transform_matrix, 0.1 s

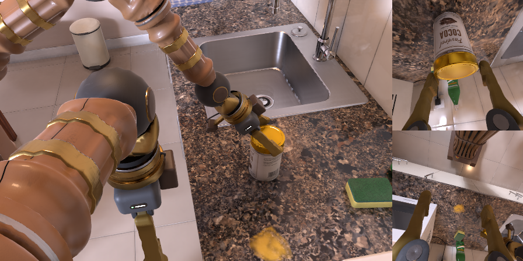R 364 -34 303, 0 0 -100, 0 100 0, 100. L 631 239 134, 62 1 -78, 0 100 1, 83. Camera 418 -280 710, 6 70 -71, 99 -15 -7
right matrix: -1.000 0.000 -0.003 0.364 0.000 1.000 -0.003 -0.034 0.003 -0.003 -1.000 0.303; gripper: 0.100
left matrix: -0.783 -0.001 0.622 0.631 0.004 1.000 0.007 0.239 -0.622 0.008 -0.783 0.134; gripper: 0.083

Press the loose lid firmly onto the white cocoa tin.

right matrix: -1.000 0.000 -0.001 0.363 0.000 1.000 -0.002 -0.034 0.001 -0.002 -1.000 0.303
left matrix: -0.783 -0.001 0.622 0.631 0.004 1.000 0.007 0.240 -0.622 0.007 -0.783 0.137; gripper: 0.074
